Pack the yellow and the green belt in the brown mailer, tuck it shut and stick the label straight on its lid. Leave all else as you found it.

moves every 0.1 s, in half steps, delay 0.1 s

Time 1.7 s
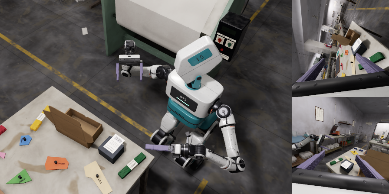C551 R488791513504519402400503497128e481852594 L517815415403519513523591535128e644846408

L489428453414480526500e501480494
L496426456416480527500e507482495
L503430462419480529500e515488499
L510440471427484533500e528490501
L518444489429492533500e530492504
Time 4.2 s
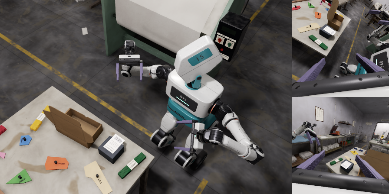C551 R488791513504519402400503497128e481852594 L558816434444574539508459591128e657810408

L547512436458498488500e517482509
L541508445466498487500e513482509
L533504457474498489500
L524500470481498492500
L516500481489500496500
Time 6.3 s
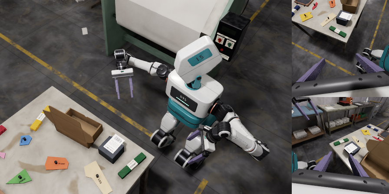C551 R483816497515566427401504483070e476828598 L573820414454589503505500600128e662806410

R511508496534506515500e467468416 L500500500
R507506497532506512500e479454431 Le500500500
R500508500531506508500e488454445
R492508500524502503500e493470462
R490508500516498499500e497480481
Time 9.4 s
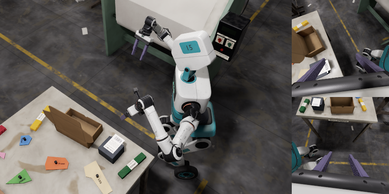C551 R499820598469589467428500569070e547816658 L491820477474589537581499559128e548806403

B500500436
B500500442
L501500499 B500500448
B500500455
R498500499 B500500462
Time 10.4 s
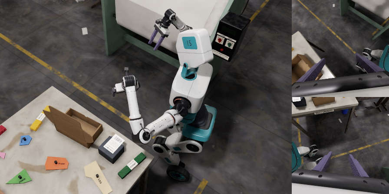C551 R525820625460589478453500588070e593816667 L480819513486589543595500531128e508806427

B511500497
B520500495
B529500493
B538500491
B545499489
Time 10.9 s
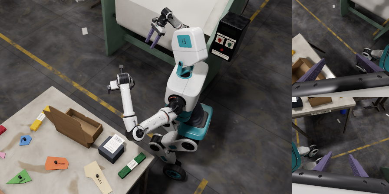C551 R516819631459589480455500589070e584816672 L468819520487589544596500529128e494806434

B551499488
B556499487
B561500485
B564499484
B567499484
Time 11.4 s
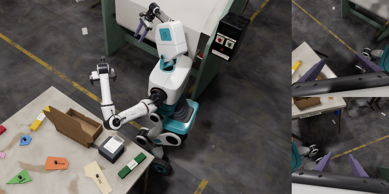C551 R495820646459589481459500591070e567816682 L442820537489589544597500524128e468806448

B569499484
B569499483
B568499483
B566499484
B563499485
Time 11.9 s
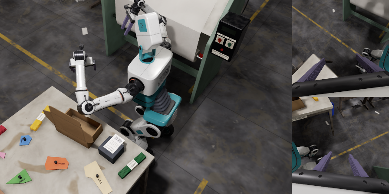C551 R467820668458589484465500594070e543816699 L408820562492589545598500518128e428806471

B559499486
B554499487
B548499488
B541500490
B534500492
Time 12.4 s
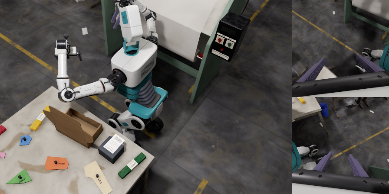C551 R447820687457589486470500595070e523816714 L382820584495589545599499513128e396806493

B526500494
B517500496
B508500498
B502500501
B500500506
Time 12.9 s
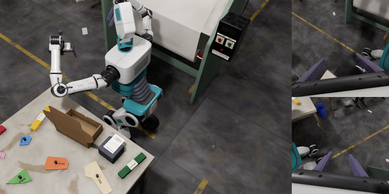C551 R440820693457589487471500596070e515816721 L373820591495589545599499511128e384806502

B501500513
B502500520
R498500499 B503500527
B503500533
L501500498500498500500 B504500539
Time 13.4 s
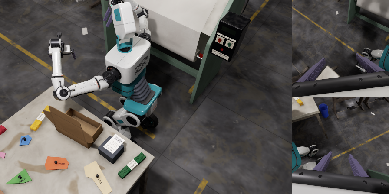C551 R432820689458589484464500593070e506816722 L372820583492589545598500518128e388806496

B504500544
B504500550
B505500555
B506501560
R498500499 B506501564
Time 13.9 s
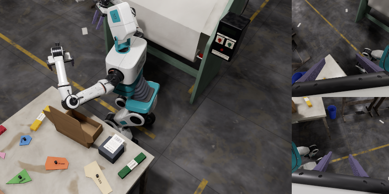C551 R411820677461589476448500585070e480816723 L373819562483589542593500537128e404806480

B505500569
L501500498 B506500572
B506500575
R499500499500498500500 B507501578
B507501580
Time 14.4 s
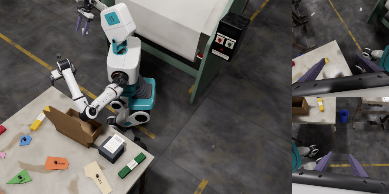C551 R384820650471589465424500565070e432816713 L383820528471589535577500564128e440806459

B507501582
B507500583
B507500583
B507501583
B507501583
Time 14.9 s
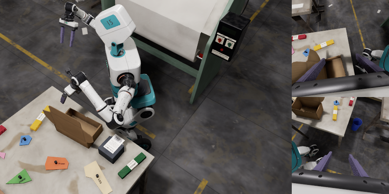C551 R367820618482589458409500540070e399816695 L400820501462589526556500583128e471806451

B507500583
B507500581
B507501578
B506501576
B506500573
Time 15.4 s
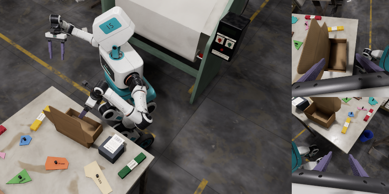C551 R360820579496589455401500510070e366816662 L427820478456589513528500596128e510806452

B506500569
B506500565
B505501561
R500500502 B505501557
B504500552
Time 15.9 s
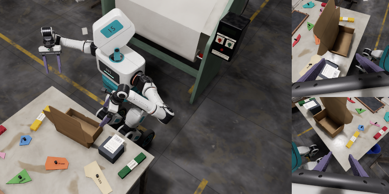C551 R363820547507589455401500485070e348816628 L454820467454589502503500600128e541806463

L498500500 B504500546
B503500540
B503500534
B502500528
R499500502500502500500 B502500522
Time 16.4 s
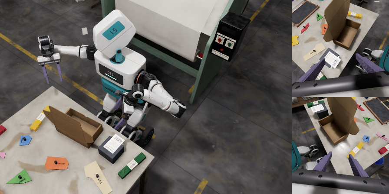C551 R369820529514589457405500470070e341816604 L471820463455589494487500599128e559806474

B502500515
R499500502 L497500501 B501500508
hold
hold
hold
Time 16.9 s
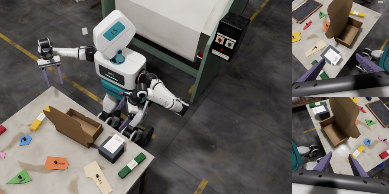C551 R371820524515589458406500467070e339816597 L475820463455589493483500599128e564806478

hold
E505500
E526501
E558503
E590505
E611507
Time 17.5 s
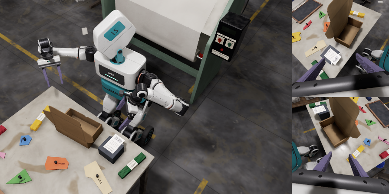C551 R371820524515589457406500467070e339816598 L475820463455589493483500599128e564806478

E613507
E596506
E563503
hold
hold
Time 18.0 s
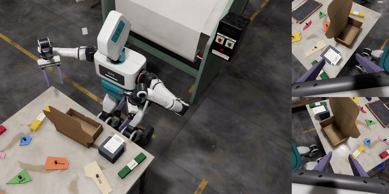C551 R371820524515589458406500467070e339816598 L475820463455589493483500599128e564806478

hold
hold
hold
hold
R489514492500508500494e500498516
R475530484500516500500e500498525
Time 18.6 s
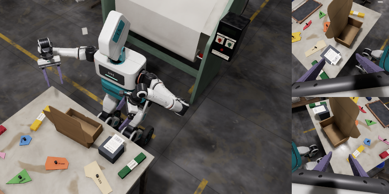C551 R371820524515589457406500467070e339816598 L475820463455589493483500599128e564806478

R464546476502522499500e500500530
R456556469503528501500e500502525
R452560469503530501500
R453562468501530502500
R452562467500532500500
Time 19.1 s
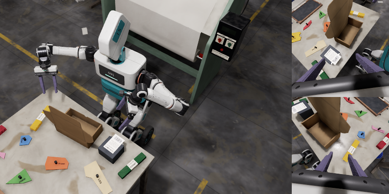C551 R359834517505590457400501491064e339817604 L475820463455589492483500599128e564806478

R453562468500532500500
R456564469503532501500
R458564468503532501500
R462564468501530502500
R466562471501528502500
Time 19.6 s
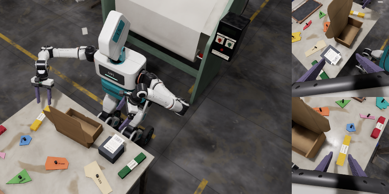C551 R347852508492591460402501521064e339822602 L475820463455589493483500599128e564806478

R477548478500522500500
R486532487500514500500
R494516494500508500500
R498504496
hold
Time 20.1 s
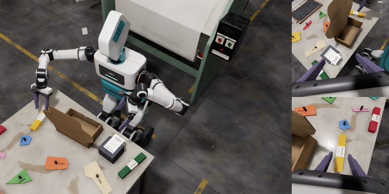C551 R343861504486591462407500536064e339826599 L475820463455589493483500599128e564806478

hold
R497516495
R493534488
R491548480
R491552475
R491550480
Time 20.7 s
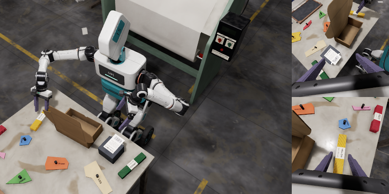C551 R341868501486591462407500536064e340828597 L475820463455589493483500599128e564806478

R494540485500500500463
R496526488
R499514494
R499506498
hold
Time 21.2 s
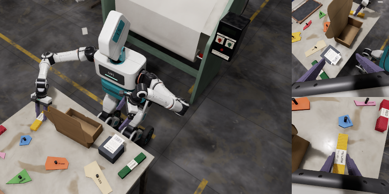C551 R340877497486591462407500536042e340832595 L475820463455589493483500599128e564806478

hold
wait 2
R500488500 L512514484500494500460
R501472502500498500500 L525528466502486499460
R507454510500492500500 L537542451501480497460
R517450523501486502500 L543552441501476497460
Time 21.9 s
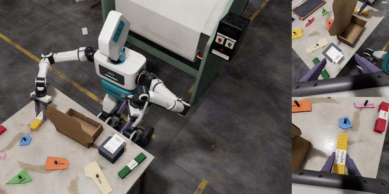C551 R340873497487591462406501534041e340831595 L479824458456589490476499597108e566808479

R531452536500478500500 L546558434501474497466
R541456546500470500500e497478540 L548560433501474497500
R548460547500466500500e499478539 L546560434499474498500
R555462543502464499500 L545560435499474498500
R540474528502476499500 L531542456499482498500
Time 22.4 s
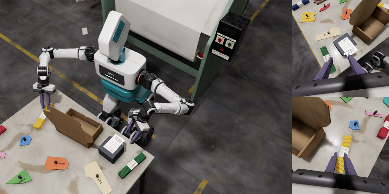C551 R350861508496591459400499510027e339826604 L492840440461590481453499589063e574815485

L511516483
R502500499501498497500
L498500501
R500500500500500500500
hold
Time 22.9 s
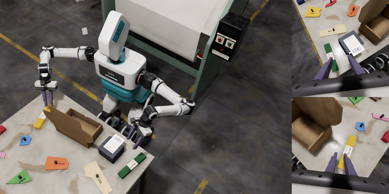C551 R354858510499591459400500502027e339825606 L494844436463590478449500586063e576816486

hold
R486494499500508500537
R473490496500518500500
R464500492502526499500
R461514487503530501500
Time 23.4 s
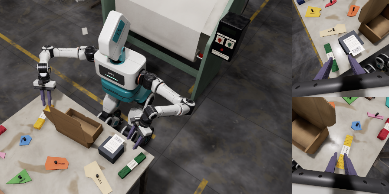C551 R349858510495592460401500514043e339824604 L494844436463590478449500586063e576816486

R472520486503524501500
R485520490500516500500
R494512497500508500500
R499504498
hold
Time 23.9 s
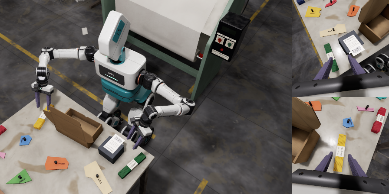C551 R345861507490592462404500527064e339826602 L494844436463590478449500586063e576816486

hold
R499516494
R497534486
R496548480
R494554476
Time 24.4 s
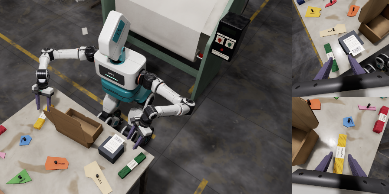C551 R344868504490592463404500527064e339828600 L494844436463590478449500586063e576816486

R493550479
R496540484500500500463
R497526490
R499514494
hold
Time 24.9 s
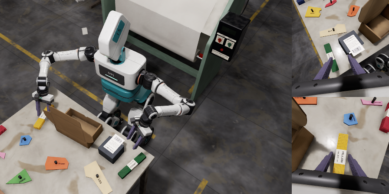C551 R343877501490592463404500527052e340831598 L494844436463590478449500586063e576816486

hold
R500502500
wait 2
R500486500 L509510488500496500500
R499470503 L520522473500490500500
R499450512498492501500 L529536462502484499500
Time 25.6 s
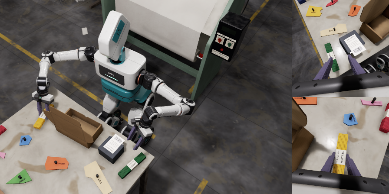C551 R343875501490592463404500527041e340831598 L495845434464590477447500585063e576817487

R498438526500484500500 L530546454501480497500
R503432539500476500500 L524552455501480497500
R513434545500470500500 L515554460501482497500
R531436540500466500500 L505546472499486498500
R548440531502464499500 L499532482500490500500
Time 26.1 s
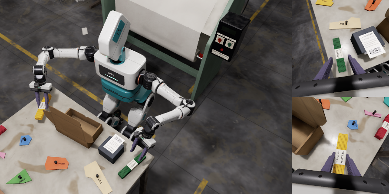C551 R345859510497592461400500507041e339826604 L501858423470591473433500575063e577819487

R566450517502464499500 L498516492500494500500
R579458503500464500500
R583468489500464500500e498486462
R584478480502464499500
R587486471501464497500
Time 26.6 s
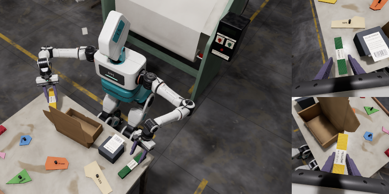C551 R365847511510592462404499472041e339822601 L501862422471591472431500572063e577819487

R586492465499464498500
R583496460500464500500
R579500457500464500500
R576506452499466498500
R573510449497466499500
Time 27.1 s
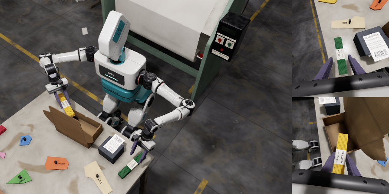C551 R388845501523592469419500441041e342821581 L501861421471591472431500572063e577819487

R568514445498464501500
R564516441500464500500
R557520437499466498500
R549522439497468499500
R535518452497476499500
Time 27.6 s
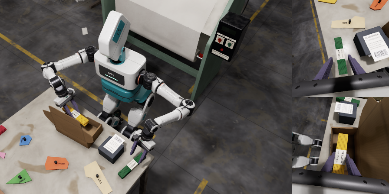C551 R407851483533592479446500416041e353822557 L501861421471591472431500572063e577819487

R521514468498484501500
R509506484
hold
hold
hold
R500522500 L495516496
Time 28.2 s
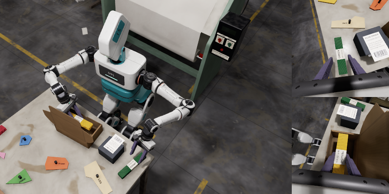C551 R410853479534592481452500412041e357823552 L501861422471591472431500572063e577819487

R500548500 L490534490500498500500
R498572501 L484548483
R498582501 L482554483500498500500
R500578500 L483550484
R500562500 L487540489500498500463
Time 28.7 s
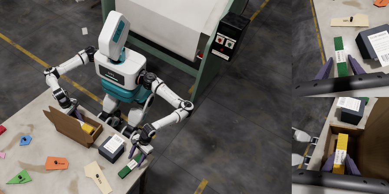C551 R409869479534592481452500412041e355832556 L497872418471592472430500571063e574822484

R500538500 L493526492
R500520500500500500521 L495512496
L499504498
R500502500 L500502500
hold
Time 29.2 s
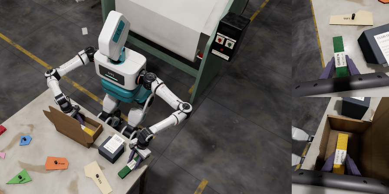C551 R410877479534592481452500412061e355835556 L496877416471591472429500571041e573822483

hold
hold
R493476504 L500484500
R486450508 L500464500
R482426512 L497442504498502501500
